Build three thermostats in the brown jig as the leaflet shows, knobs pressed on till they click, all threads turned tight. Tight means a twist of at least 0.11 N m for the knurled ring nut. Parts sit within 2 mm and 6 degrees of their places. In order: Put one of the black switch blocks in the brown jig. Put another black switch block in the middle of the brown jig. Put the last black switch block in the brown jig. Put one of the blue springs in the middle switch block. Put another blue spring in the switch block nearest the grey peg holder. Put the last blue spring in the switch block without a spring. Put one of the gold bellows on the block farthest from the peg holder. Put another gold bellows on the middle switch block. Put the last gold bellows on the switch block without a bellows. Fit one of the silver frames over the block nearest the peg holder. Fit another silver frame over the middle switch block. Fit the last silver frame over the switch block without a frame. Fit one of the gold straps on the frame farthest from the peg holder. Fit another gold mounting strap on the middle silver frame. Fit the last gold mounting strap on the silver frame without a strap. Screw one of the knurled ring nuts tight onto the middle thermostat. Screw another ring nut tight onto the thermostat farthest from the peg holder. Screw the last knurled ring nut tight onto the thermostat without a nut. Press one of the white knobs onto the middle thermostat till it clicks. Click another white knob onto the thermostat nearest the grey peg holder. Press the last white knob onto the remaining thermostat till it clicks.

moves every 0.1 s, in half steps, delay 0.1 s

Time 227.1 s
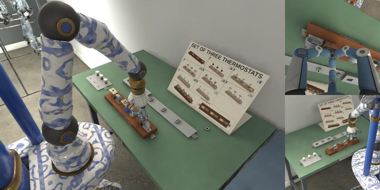C540 R492663404500600500467500594013t500485632i513507632m488507632e448542370

R500500500500604500500
R500500500500602500500
R500500500500606500500
R501500498500606500500
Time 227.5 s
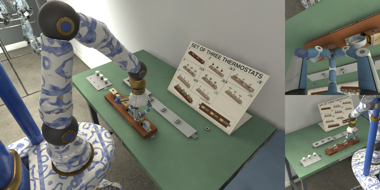C540 R492663404500600499543501590013t500485632i513507632m488507632e447542371

R501498498500604500500
R500498500500604500500
R500500500501604498500e489500509
R500500500501602498500
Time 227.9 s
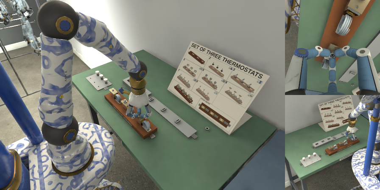C540 R492663404500600500595501532013t500485632i513507632m488507632e446542372

R498500499500602500500
R500500500500606500500
R500500500500606500500
R500498500500604500500
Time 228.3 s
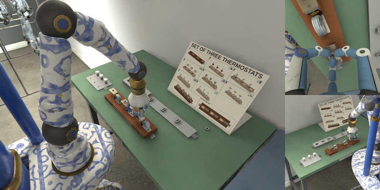C540 R492663404500600500590500456013t500485632i513507632m488507632e444543374

R500498500501602498500
R500500500501602498500
R498500499500606500500
R500500500500604500500
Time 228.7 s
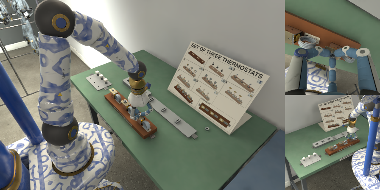C540 R492663404500600500533500406013t500485632i513507632m488507632e443543376

R500498500501602498500
R500498500501588498500
R500500500500568500500
R500500500500538500500
